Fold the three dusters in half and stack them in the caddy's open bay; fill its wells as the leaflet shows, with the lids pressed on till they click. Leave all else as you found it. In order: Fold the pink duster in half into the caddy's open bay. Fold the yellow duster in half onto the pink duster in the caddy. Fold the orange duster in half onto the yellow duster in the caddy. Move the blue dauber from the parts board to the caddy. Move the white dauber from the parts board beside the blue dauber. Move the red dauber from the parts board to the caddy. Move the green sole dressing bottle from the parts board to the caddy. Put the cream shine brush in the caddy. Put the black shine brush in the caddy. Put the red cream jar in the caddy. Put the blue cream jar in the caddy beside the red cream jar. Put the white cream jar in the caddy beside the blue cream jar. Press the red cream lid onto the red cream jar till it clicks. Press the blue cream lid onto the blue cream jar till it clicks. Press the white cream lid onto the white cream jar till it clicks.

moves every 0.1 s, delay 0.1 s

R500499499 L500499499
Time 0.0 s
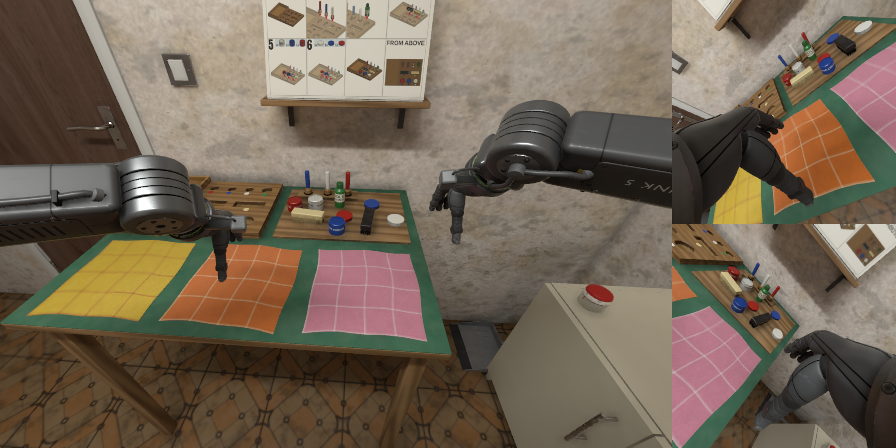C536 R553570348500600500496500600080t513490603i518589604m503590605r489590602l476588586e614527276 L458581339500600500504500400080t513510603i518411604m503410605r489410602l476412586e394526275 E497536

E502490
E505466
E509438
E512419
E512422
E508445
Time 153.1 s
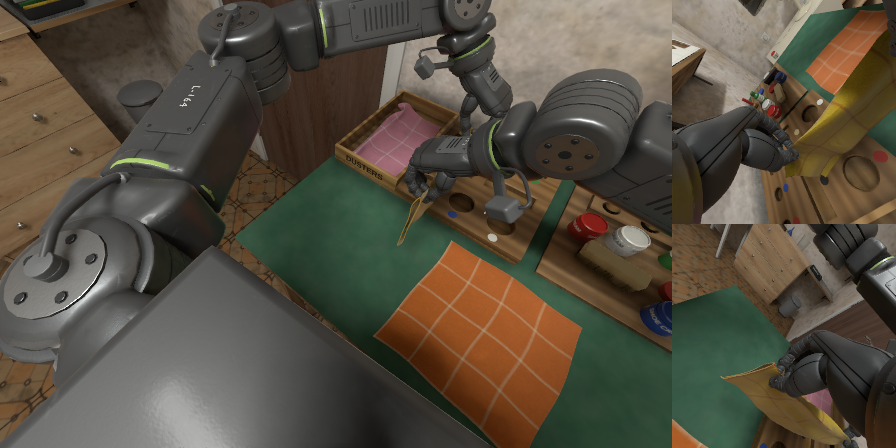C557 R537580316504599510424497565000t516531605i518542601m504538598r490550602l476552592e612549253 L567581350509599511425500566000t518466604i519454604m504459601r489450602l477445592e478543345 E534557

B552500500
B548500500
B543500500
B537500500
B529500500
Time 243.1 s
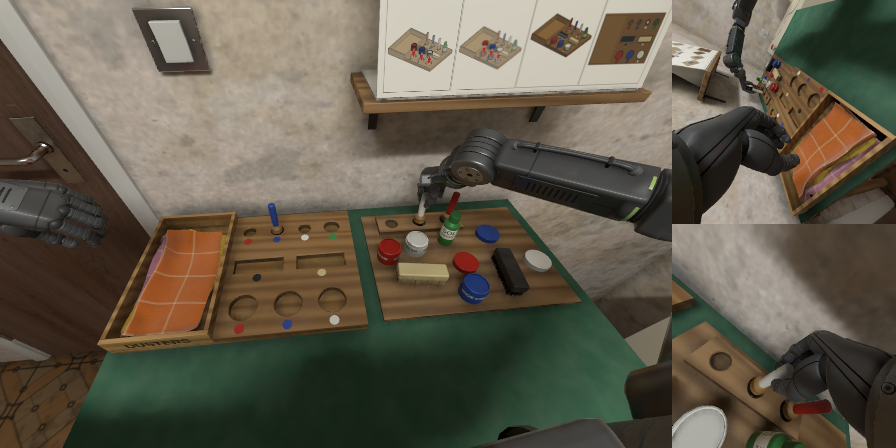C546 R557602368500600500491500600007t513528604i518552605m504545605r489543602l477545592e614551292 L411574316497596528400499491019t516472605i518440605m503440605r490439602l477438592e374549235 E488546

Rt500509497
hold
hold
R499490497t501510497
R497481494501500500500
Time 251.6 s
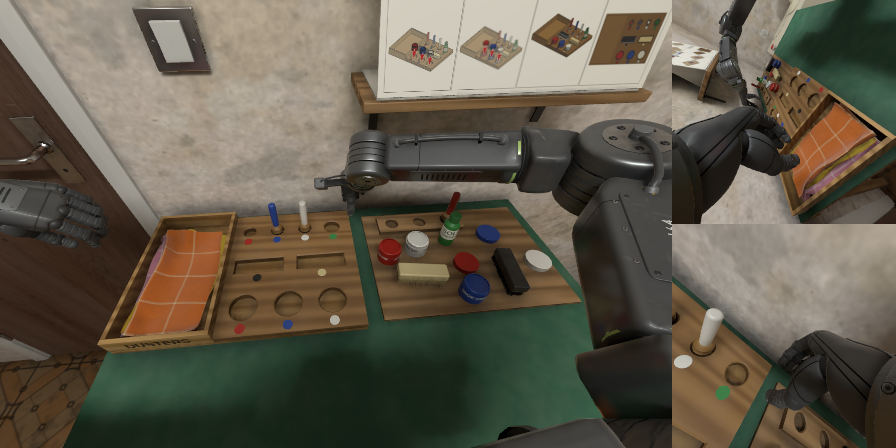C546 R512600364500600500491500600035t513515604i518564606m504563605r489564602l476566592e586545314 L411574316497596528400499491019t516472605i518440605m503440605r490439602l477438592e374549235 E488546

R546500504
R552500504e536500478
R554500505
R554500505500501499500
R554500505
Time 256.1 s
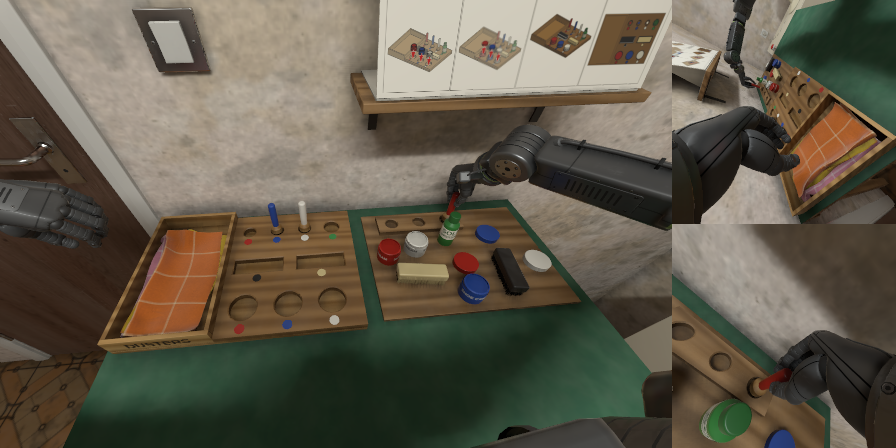C546 R574602369501600500492500600009t512525604i518548606m503547605r489542602l477544592e620550284 L411574316497596528400499491019t516472605i518440605m503440605r490439602l477438592e374549235 E488546

hold
hold
R501494499500499500500m500497499
R500490499500499501500
R500487499
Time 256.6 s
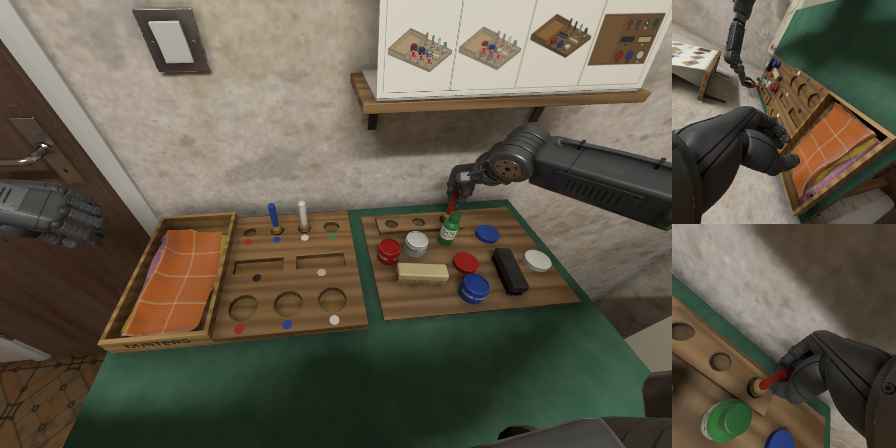C546 R574601369501600500491500600009t512526604i518548605m503546605r489542602l477544592e620549284 L411574316497596528400499491019t516472605i518440605m503440605r490439602l477438592e374549235 E488546

R498488499
R490491498
R479495496
R464498493
R454498489
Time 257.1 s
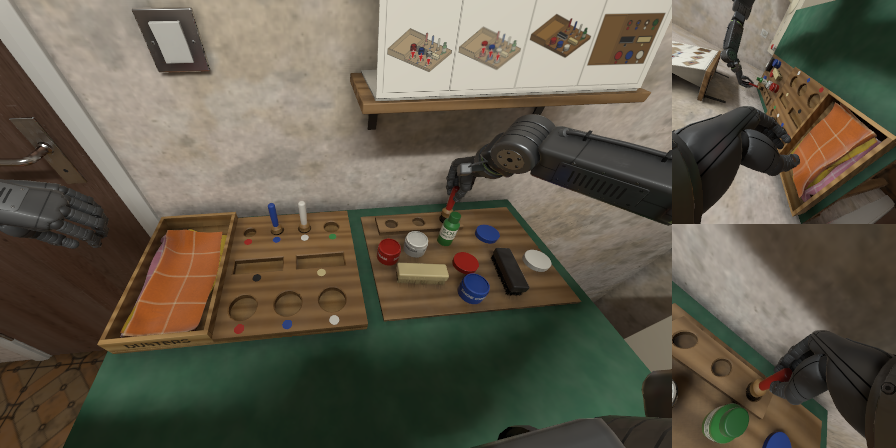C546 R570597369500600500491500600009t512526604i518548605m503546605r489542602l477544592e618549286 L411574316497596528400499491019t516472605i518440605m503440605r490439602l477438592e373549235 E488546

R449495481e485491519
R450491475t501511497i499492497e486491517
R450490474500498500500t501512497i499491497m501496498e486492517
R449491477500497500500t502514496i499490496e482494521
R446495483500495500500e476493526
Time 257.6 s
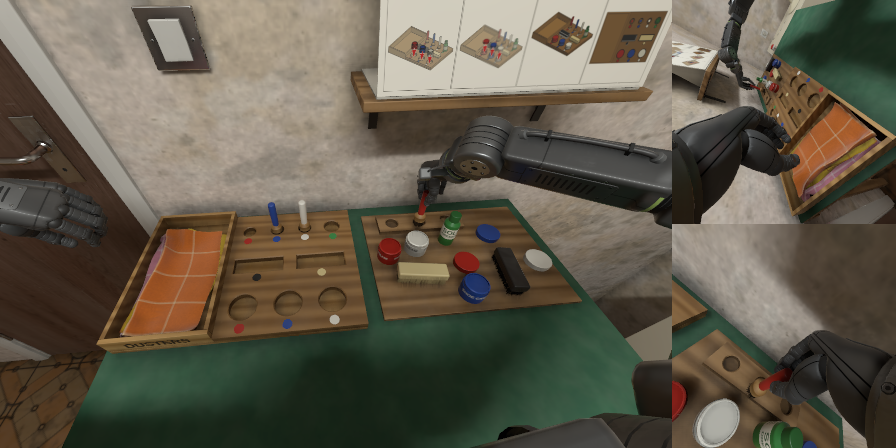C546 R552595362500600500491500600009t512526604i517548605m503546605r489542602l477544592e614546291 L411573316497596528400499491019t516472605i518440605m503440605r490439602l477438592e374549235 E488546

R444497488500494500500e470491529
R443498491500493500500
R443497492500493500500
R444497492500493501500
R444497492500492501500
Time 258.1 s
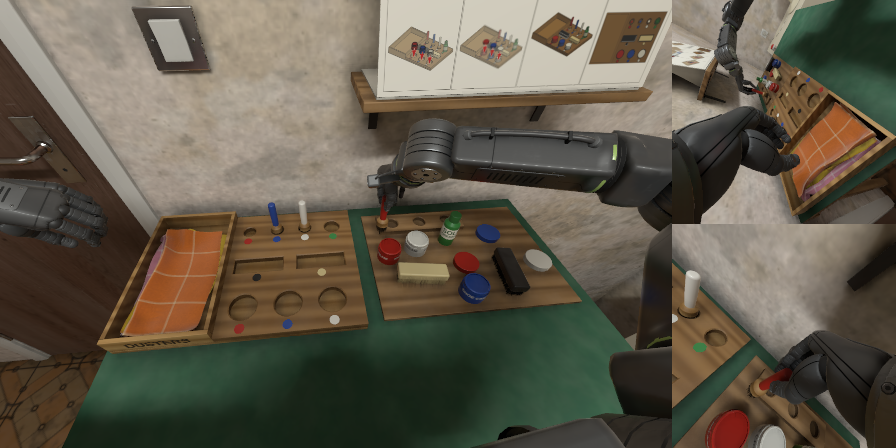C546 R528593357501600500483500598008t513526604i517548605m504546605r489542602l477544592e602543303 L411573316497596528400499491019t516472605i518440605m503440605r490439602l477438592e374549235 E488546

R444498492500492501500e459495524
R443498492500492501500t501509498i500493498m500497499e455495523
R443498492500492500500e453496521
R443497492500492500500e454497518
R444497492500490500500i500492497e454498515
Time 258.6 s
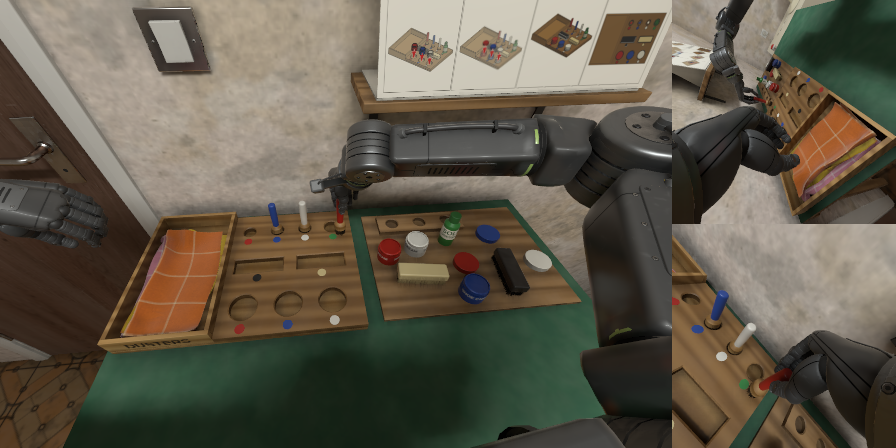C546 R504593355500600500472500596009t513526604i517548606m503546605r489542602l477544592e585541314 L411574316497596528400499491019t516472605i518440605m503440605r490439602l477438592e374549235 E488546

R444496493501489501500e455497512
R444496493501489501500t501512496
R444496493501489501500t501514495i499491496m500497498
R444496493500489501500
R444497496500489501500m500496498
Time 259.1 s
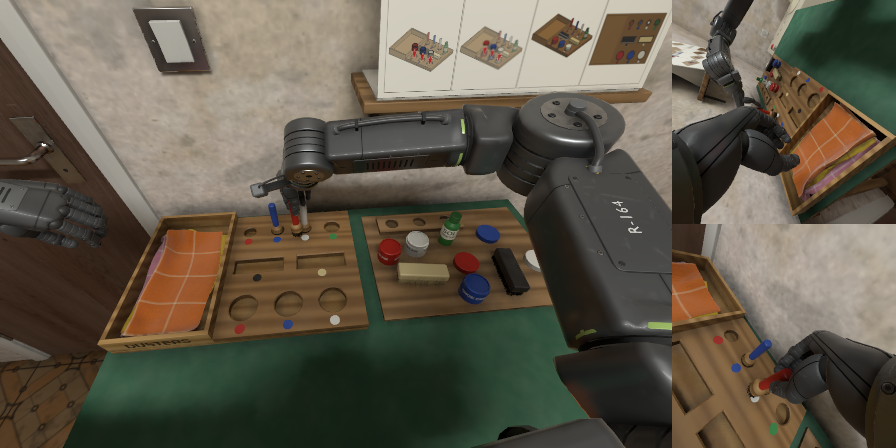C546 R478592352501600500456500590008t512526604i518548605m503546605r489542602l477544592e561540320 L411574316497596528400499491019t516472605i518440605m503440605r490439602l477438592e374549235 E488546

R447501505500489501500t501513496
R451506514501490501500i500490496e453509499
R462509518501492501500
R472508517501494501500
R485505511
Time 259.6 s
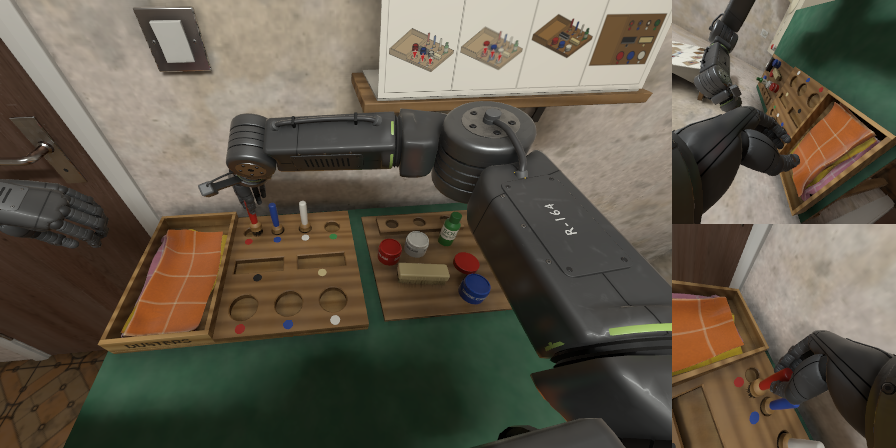C546 R457594356500600500444501583008t512526604i518548605m503546605r489542602l477544592e544544320 L411574316497596528400499491019t516472605i518440605m503440605r490439602l477438592e374549235 E488546

hold
Rt502510497i499491497
Rt502508498i499493498m501497499
hold
Ri499492497
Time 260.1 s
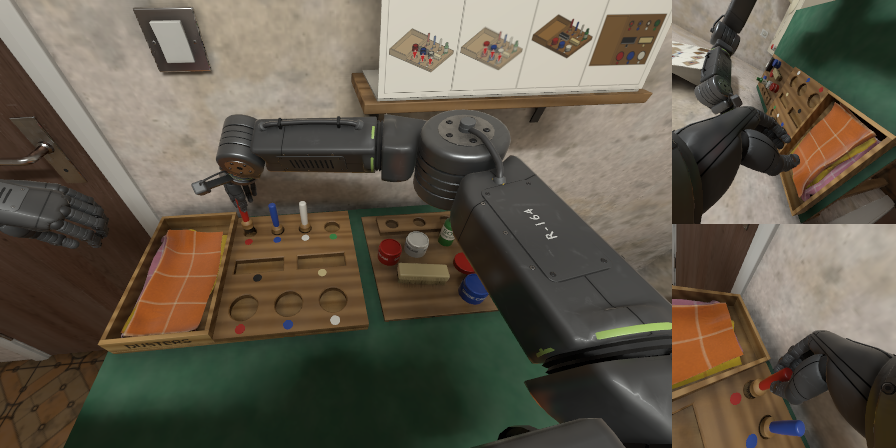C546 R454595358500600500442500582009t512526604i518548606m503546605r489542602l477544592e542545320 L411574316497596528400499491019t516472605i518440605m503440605r490439602l477438592e374549235 E488546

hold
hold
hold
hold
R503499499
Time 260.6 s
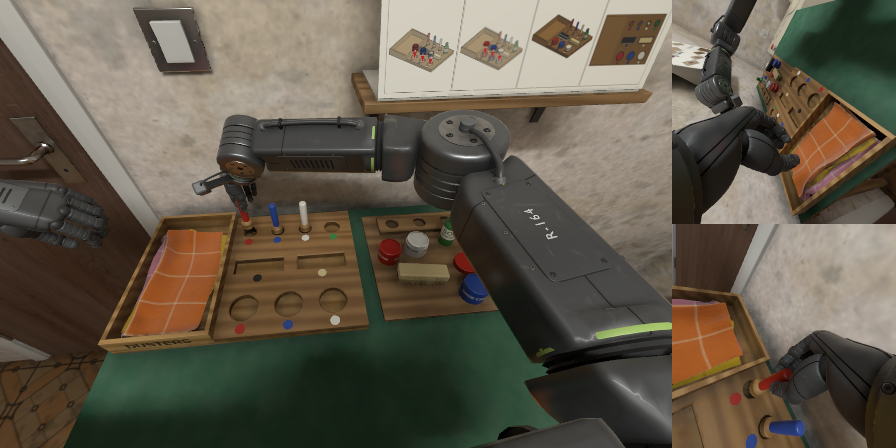C546 R454595358500600500442500582009t513525604i518547605m504546605r489542602l477544592e542545320 L411574316497596528400499491019t516472605i518440605m503440605r490439602l477438592e374549235 E488546

hold
hold
hold
hold
R500500500
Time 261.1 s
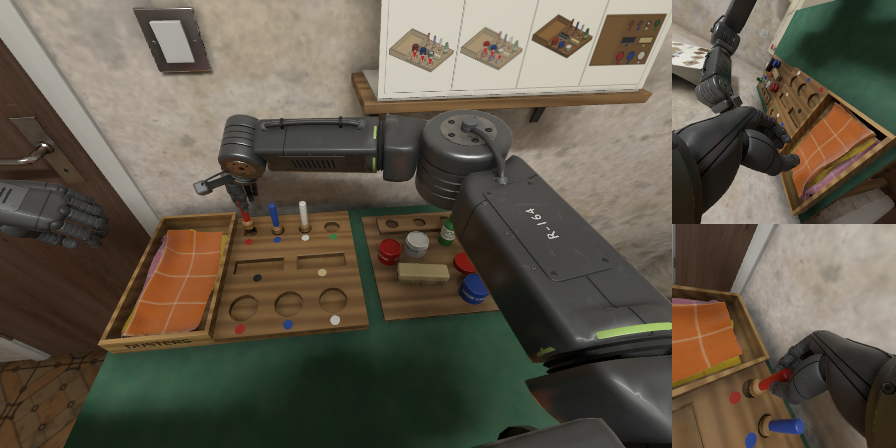C546 R455595358500600500442500582009t513525604i518547605m504546605r489542602l477544592e542545320 L411574316497596528400499491019t516472605i518440605m503440605r490439602l477438592e374549235 E488546

R500502500
R500504500500500499500
R500506500
R500507500
R501507499
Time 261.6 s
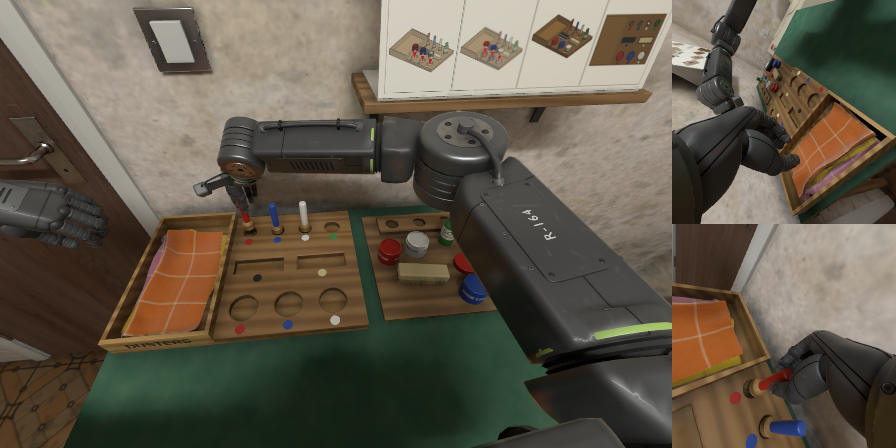C546 R454596359501600500442500582009t513525604i518547605m504546605r489542602l477544592e541545320 L411574316497596528400499491019t516472605i518440605m503440605r490439602l477438592e374549235 E488546

R501507499
R502506499
R501506499
R501506499
R501506499
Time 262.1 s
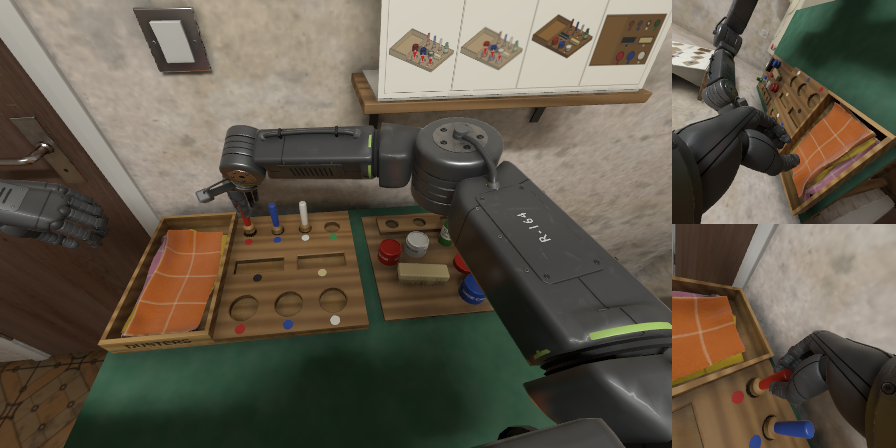C546 R454599359501600500442500582009t513525604i518547605m504546605r489542602l477544592e541547320 L411574316497596528400499491019t516472605i518440605m503440605r490439602l477438592e374549235 E488546

R501505499
hold
hold
R502500499
hold
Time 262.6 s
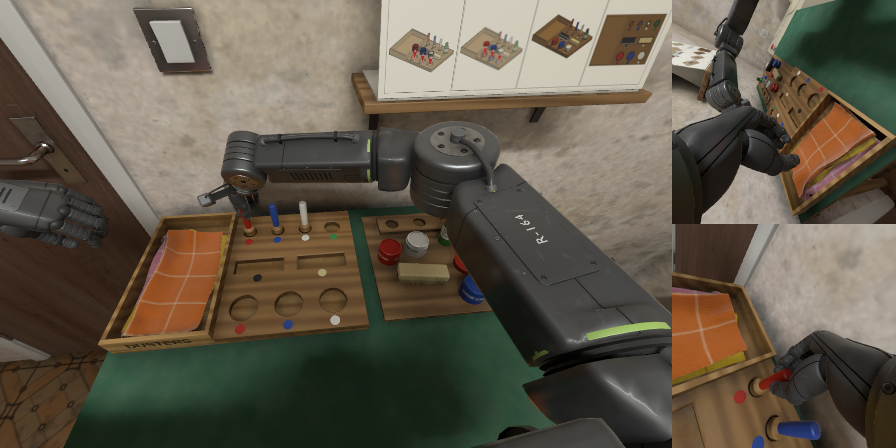C546 R454601359501600500442500582009t513525604i518547605m504546605r489542602l477544592e541548320 L411574316497596528400499491019t516472605i518440605m503440605r490439602l477438592e374549235 E488546

Rt502511497i499492497
Rt501506498i499496498m500499499
Rt500501500i500499500m500499500
Rt500499500i500501500m500501500r500501500l500501500
Rt500498500i500501500m500502500r500502500l500502500
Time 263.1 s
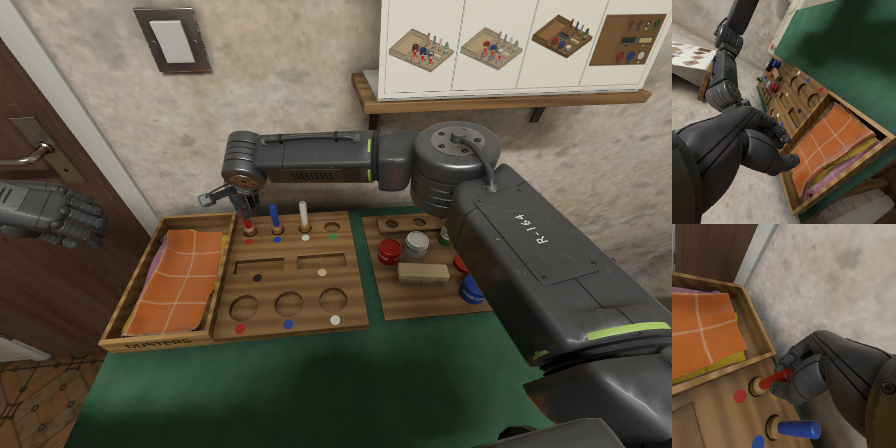C546 R454601359501600500442500582010t512524604i518548605m504546605r489542602l477544592e541548320 L411574316497596528400499491019t516472605i518440605m503440605r490439602l477438592e374549235 E488546

Rt500498500i500502500m500503500r500503500l500503500
Rt500497500i500503500m500503500r500504500l500504500
Rt500493500i500510500m500511500r500510500l500510500
Rt500490500i500514500m500514500r500519500l500519500
Rt500493500m500513500
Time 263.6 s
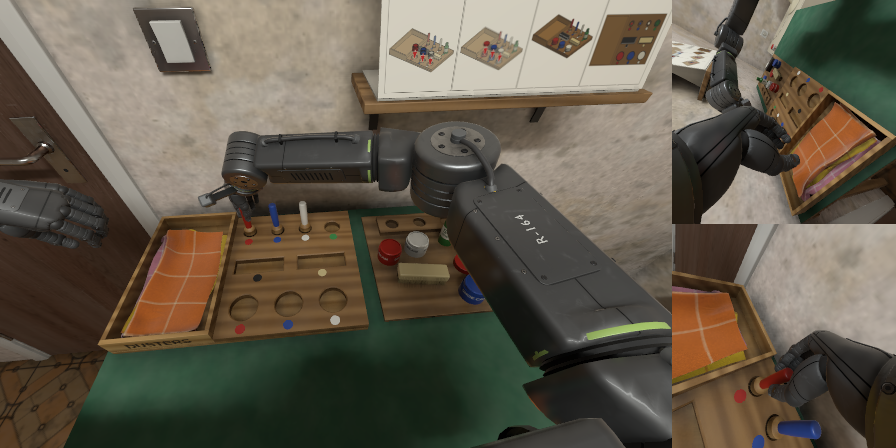C546 R454601359501600500442500582022t512519604i518555605m504554605r489549602l477551592e541548320 L411574316497596528400499491019t516472605i518440605m503440605r490439602l477438592e374549235 E488546

Rt500498500i500506500m500507500
Rr500505500
Rr500502500
hold
hold
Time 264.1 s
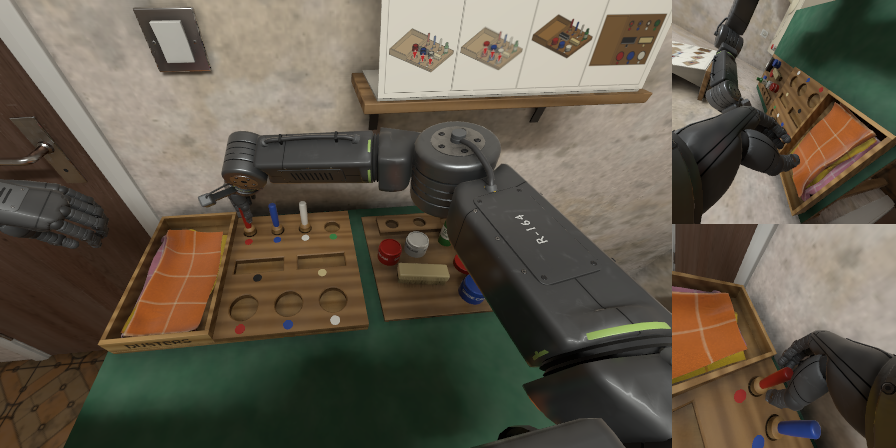C546 R454601359501600500442500582036t512515604i518563606m504563605r489564602l477565592e541548320 L411574316497596528400499491019t516472605i518440605m503440605r490439602l477438592e374549235 E488546

R501496499
R501490499
R501481499
R501473499
R505471496500502501500
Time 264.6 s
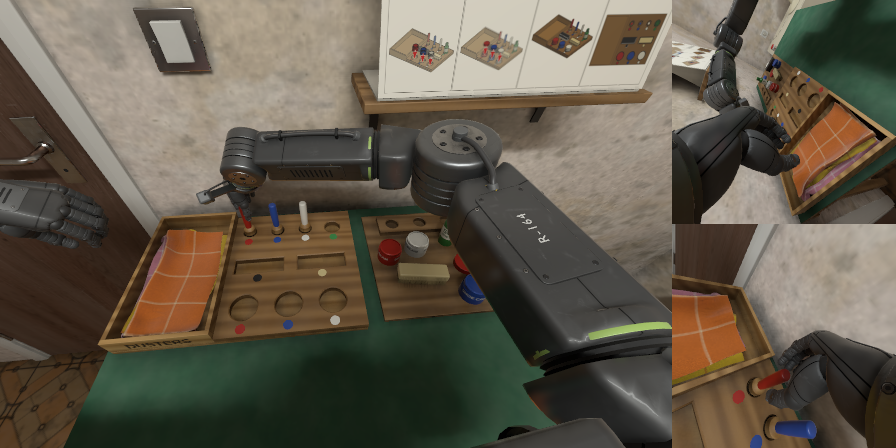C546 R454598359501600500442500582035t512515604i518563606m504564605r489564602l477565592e541546320 L411574316497596528400499491019t516472605i518440605m503440605r490439602l477438592e374549235 E488546

R514478490500505501500e512483500
R525486483500510501500e521483501
R536491476500514500500e530484501
R545493473500517500500e533482500
R551494475500518500500e536472496
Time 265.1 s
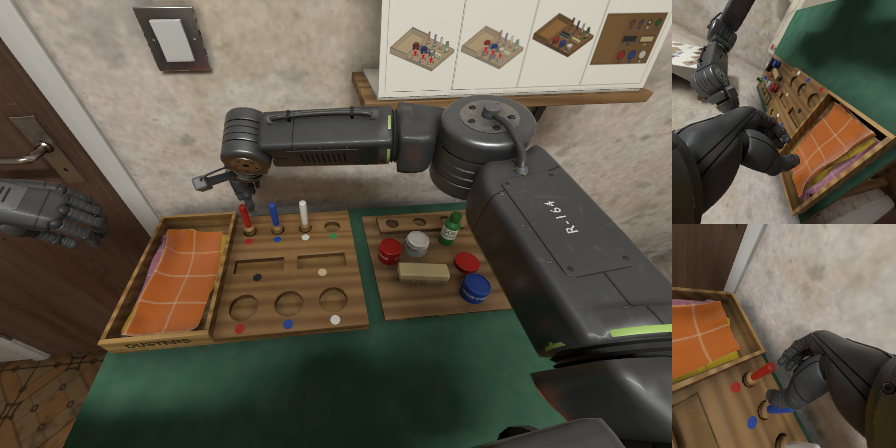C546 R462590353500600500452499588035t512515604i518563606m504564605r489564602l477565592e551539320 L411574316497596528400500491019t516472605i518440605m503440605r490439602l477438592e374549235 E488546

R555497482499516500500e538467492
R559500490499514500500e543474491
R561503497499512499500
R563504501499510499500
R554504502499508499500
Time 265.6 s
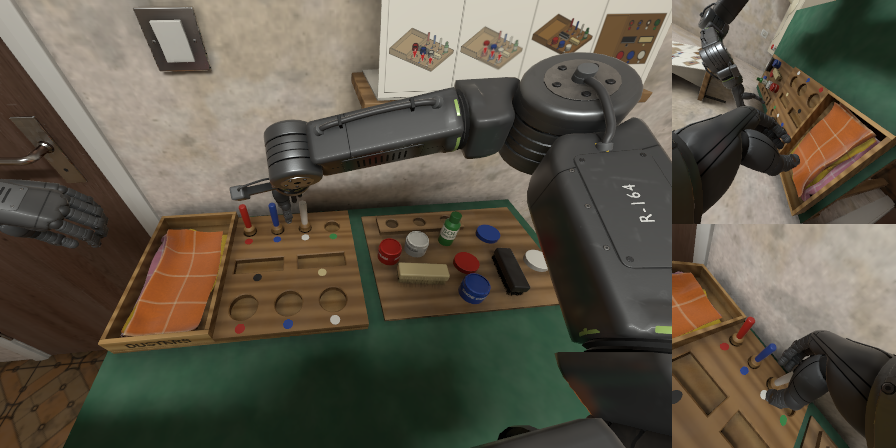C546 R485589347499600501472499596035t512515604i518563606m504564605r489564602l477565592e569530317 L411574316497596528400500491019t516472605i518440605m503440605r490439602l477438592e374549235 E488546

R535503501
hold
hold
hold
R501500499500501500500
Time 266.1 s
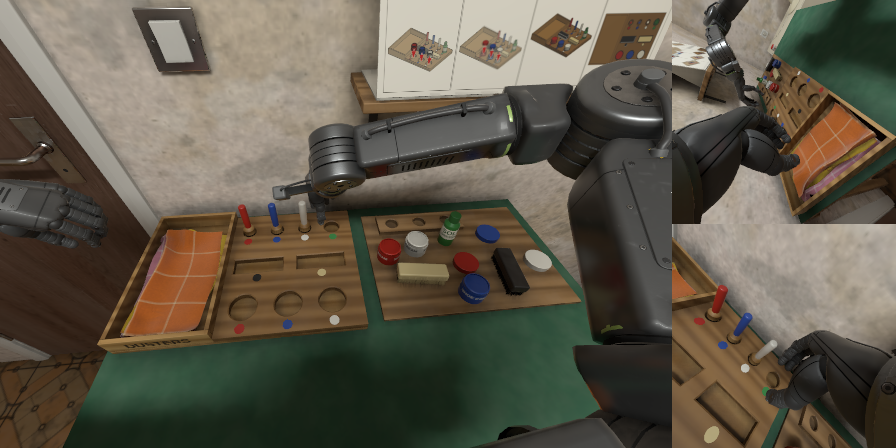C546 R496590348500600500477500597035t512515604i518563606m504564605r489564602l477565592e576531315 L411574316497596528400499491019t516472605i518440605m503440605r490439602l477438592e374549235 E488546

hold
hold
hold
R510500501500501500500t500498500i500502500m500502500r500502500l500502500
R521501502500502500500t500492500i500508500m500508500r500507500l500508500e516500495
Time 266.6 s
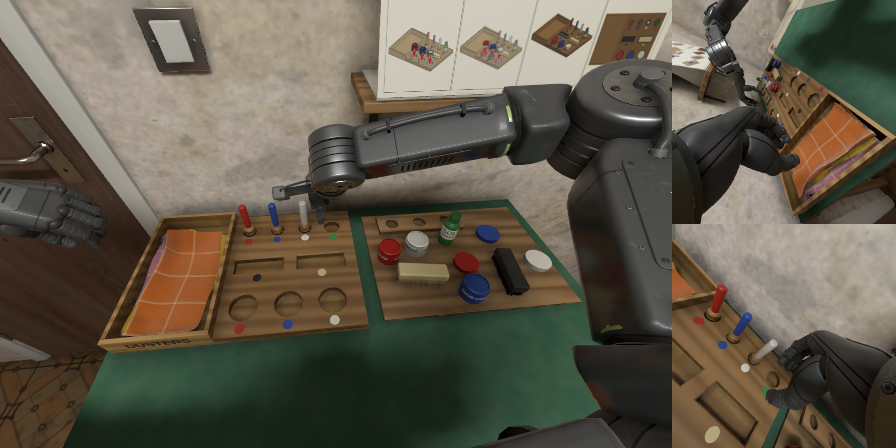C546 R496591348500600500478500598035t512515604i518563606m504564605r489564602l477565592e576531315 L411574316497596528400499491019t516472605i518440605m503440605r490439602l477438592e374549235 E488546

R536503503500503500500t500489500i500511500m500511500r500511500l501509500e528501490
R545504503500505500500r500509500
R551505504500505500500
R552505504500506500500l500502499
R553506504500506500500
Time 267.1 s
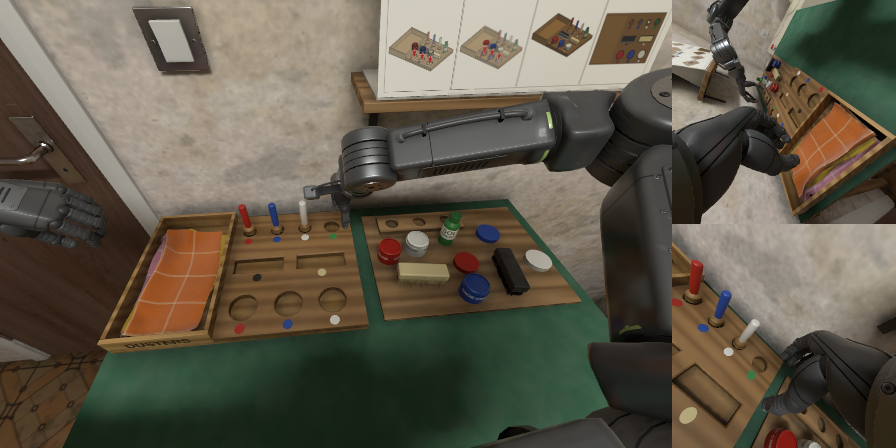C546 R509592349500600500483500599057t512505604i518574606m504574605r489575602l477575592e587532311 L411573316497596528400500491019t516472605i518440605m503440605r490439602l477438592e374549235 E488546

R553506504500506499500e540509477
R553506504500505499500e538509475
R552506505e537511473
R552508505500502500500e536513471
R552509505e534513469
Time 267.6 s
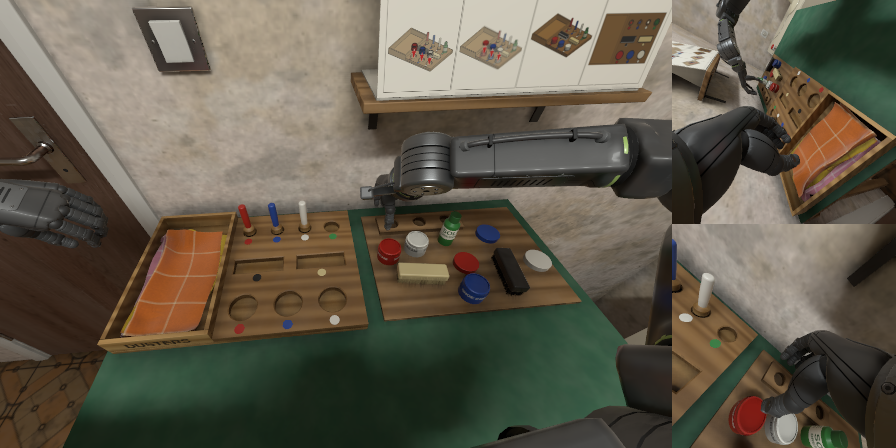C546 R533595351500600500490500600058t512504604i518574606m504575605r489575602l478573592e607538298 L411574316497596528400500491019t516472605i518440605m503440605r490439602l477438592e374549235 E488546

R552509504
R552509504
R551509504
R551511505
R550514505
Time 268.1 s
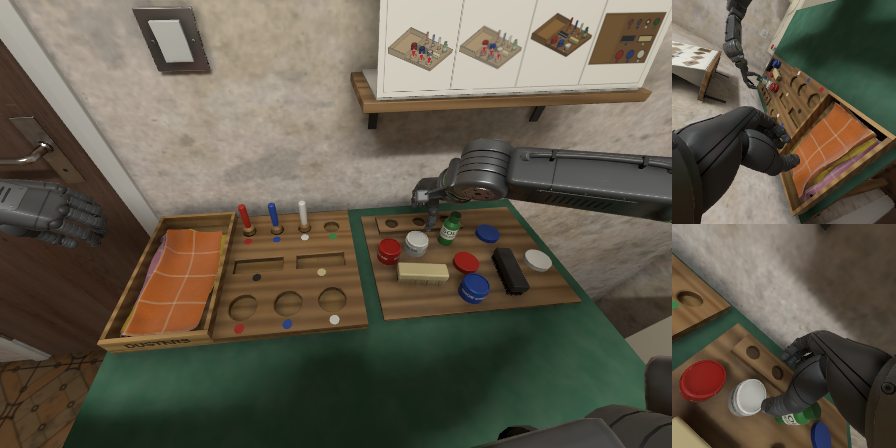C546 R553598353499600500491500600058t512504604i518574606m504575605r489575602l478573592e618543286 L411573316497596528400499491019t516472605i518440605m503440605r490439602l477438592e374549235 E488546

R547516504
R535519503
R520519501
R508514500
R502507499
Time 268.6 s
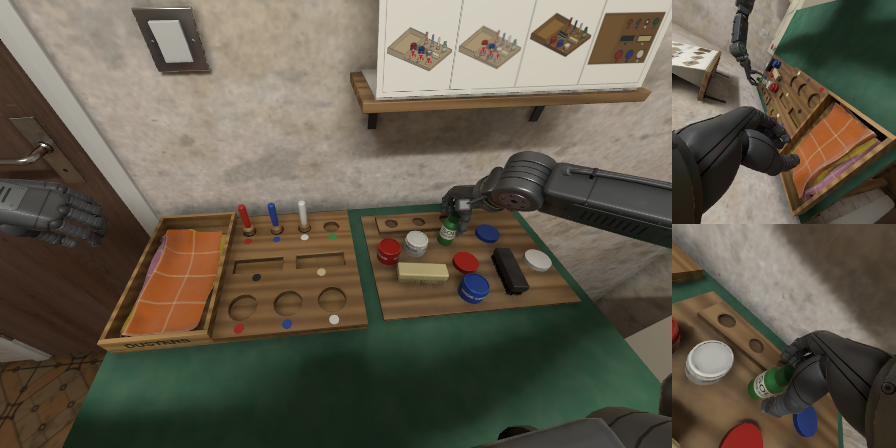C546 R570605354499600500491500600058t512504604i518574606m504575605r489575602l478573592e623549276 L411573316497596528400499491019t516472605i518440605m503440605r490439602l477438592e373549235 E488546

hold
hold
hold
hold
hold
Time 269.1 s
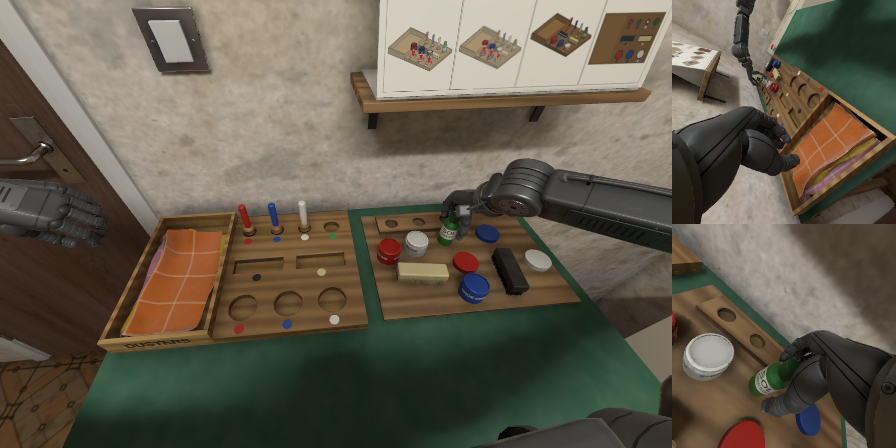C546 R570607354500600500491500600058t512504604i518574606m504575605r489575602l478573592e624550276 L411573316497596528400499491019t516472605i518440605m503440605r490439602l477438592e374549235 E488546

R499499500
hold
R499499499
R499500499
hold
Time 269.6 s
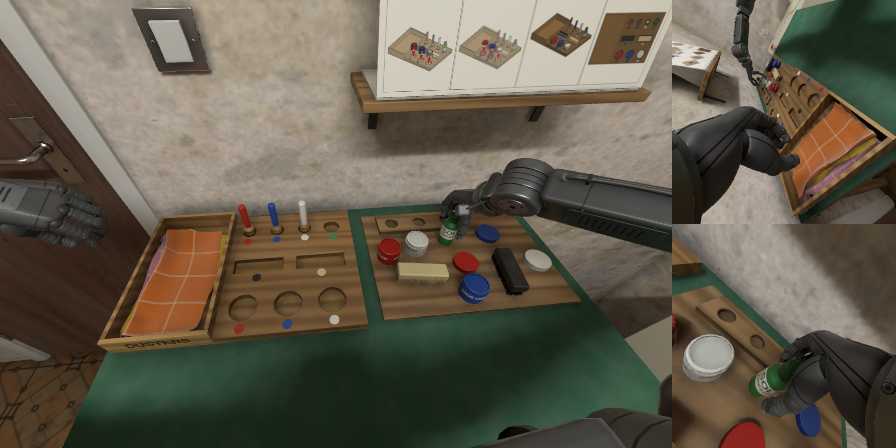C546 R570607354500600500491500600058t512504604i518574606m504575605r489575602l478573592e624550276 L411573316497596528400499491019t516472605i518440605m503440605r490439602l477438592e374549235 E488546

hold
hold
Rt500503500i500498500m500497500r500497500l499500500
Rt500505500i500496500m500495500r500495500l499497500
Rt500505500l499498500
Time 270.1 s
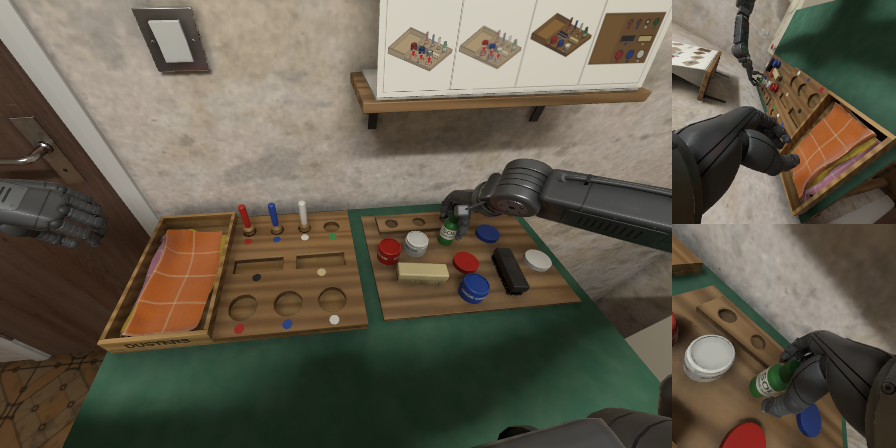C546 R570607354500600500491500600057t512504604i518574606m504574605r489575602l478573592e623550276 L411573316497596528400499491019t516472605i518440605m503440605r490439602l477438592e374549235 E488546

Rt500505500i500496500m500495500r500495500l500500499
Rt500505500i500496500m500495500r500495500l499502498
Rt500505500i500495500m500495500r500495500
Rt500504500i500495500m500495500r500495500l499506498
Rt500504500i500495500m500495500r500495500
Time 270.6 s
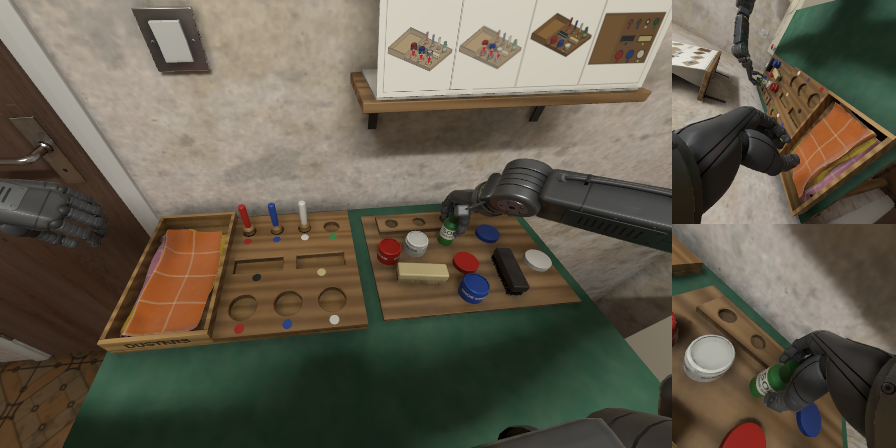C546 R570607354500600500491500600041t513513604i518567606m504566605r489566602l477570592e623550276 L411573316497596528400499491019t516472605i518440605m503440605r490439602l477438592e374549235 E488546

Rt500504500i500495500m500495500r500495500
Rt500504500i500494500m500495500r500495500
Rt500504500i500494500m500495500r500495500
Rt500504500i500494500m500495500r500495500
Rt500499500i500499500m500495500r500495500
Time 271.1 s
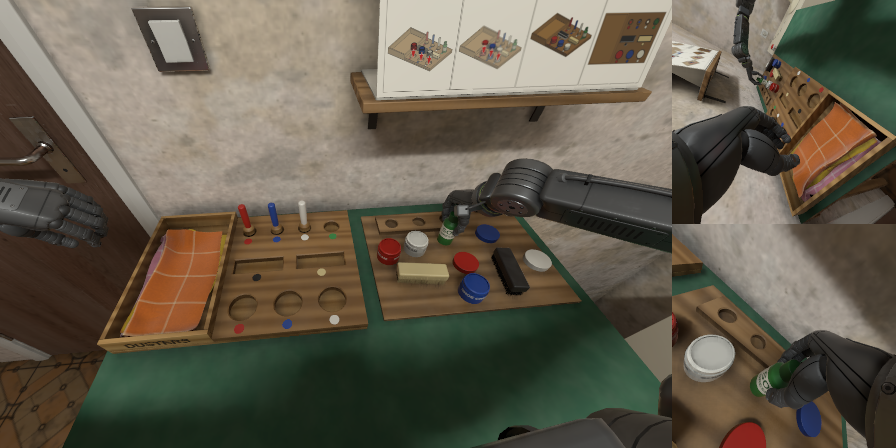C546 R570607354500600500491500600030t513517605i518560606m504559606r489559602l476575591e623550276 L411573316497596528400499491019t516472605i518440605m503440605r490439602l477438592e374549235 E488546

Rt500503499i500497499m500499499r500495500l500498500
Rt501511498i499494499m500499499r500496500
Rt501519496i499491498m500498499l500498501
Rt502520495i499490497m500496498l500498501
Ri500489497m500494498r500499500
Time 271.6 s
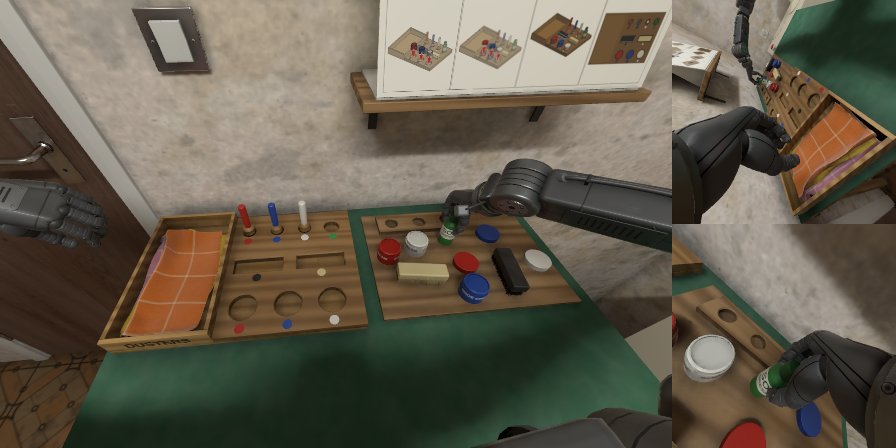C546 R570607354500600500491500600027t512518604i517559606m504558605r489553602l476573592e623550276 L411573316497596528400499491019t516472605i518440605m503440605r490439602l477438592e374549235 E488546

Ri500488497r500499500l501500500
Rt501517496m500493498
hold
hold
R500494499
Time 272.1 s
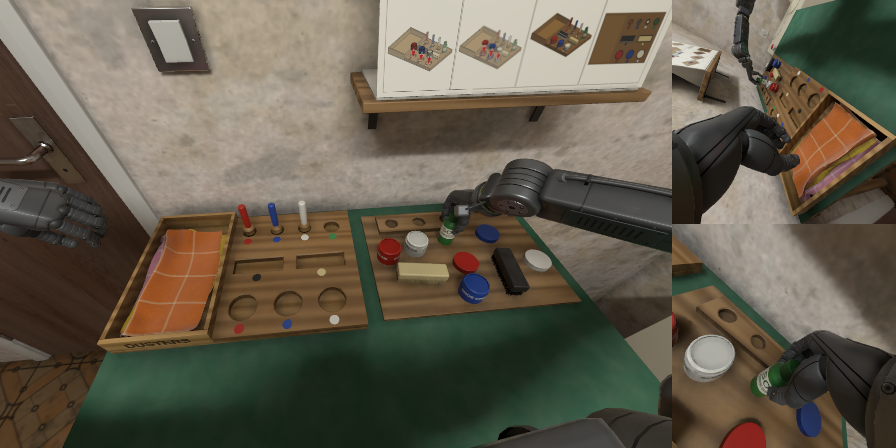C546 R570607354500600500491500600026t513519604i518559606m503557605r489552602l477573592e623550276 L411573316497596528400499491019t516472605i518440605m503440605r490439602l477438592e374549235 E488546

R499489500
R491481508
R482478516e487483522
R469480520e479481534
R460486519e474481538
